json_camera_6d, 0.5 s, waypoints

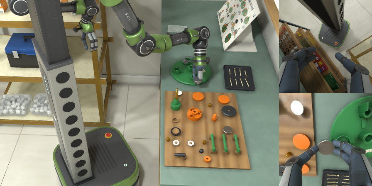R 297 -73 1817, 1 73 69, -6 -69 72, 34, tips 0 -25 145, 12 26 146, -12 26 146. L -271 -246 1932, 10 93 35, -62 -21 75, 50, tips 0 34 145, 12 -33 146, -12 -33 146. Base. Camera 2118, -1 -72 -69
{"right": {"position": [0.297, -0.073, 1.817], "rotation": [-0.998, 0.048, -0.042, -0.063, -0.687, 0.724], "gripper": 0.034, "thumb": [0.000, -0.025, 0.145], "index": [0.012, 0.026, 0.146], "middle": [-0.012, 0.026, 0.146]}, "left": {"position": [-0.271, -0.246, 1.932], "rotation": [-0.775, 0.293, -0.560, -0.624, -0.214, 0.751], "gripper": 0.050, "thumb": [0.000, 0.034, 0.145], "index": [0.012, -0.033, 0.146], "middle": [-0.012, -0.033, 0.146]}, "base": [0.000, 0.000, 0.000]}

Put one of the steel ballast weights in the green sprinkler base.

{"right": {"position": [0.300, -0.109, 1.859], "rotation": [-0.981, 0.137, -0.140, -0.196, -0.677, 0.710], "gripper": 0.019, "thumb": [0.000, -0.005, 0.137], "index": [0.012, 0.009, 0.141], "middle": [-0.012, 0.009, 0.141]}, "left": {"position": [-0.271, -0.246, 1.933], "rotation": [-0.775, 0.294, -0.560, -0.624, -0.214, 0.751], "gripper": 0.050, "thumb": [0.000, 0.034, 0.146], "index": [0.012, -0.033, 0.146], "middle": [-0.012, -0.033, 0.146]}, "base": [0.000, 0.000, 0.000]}
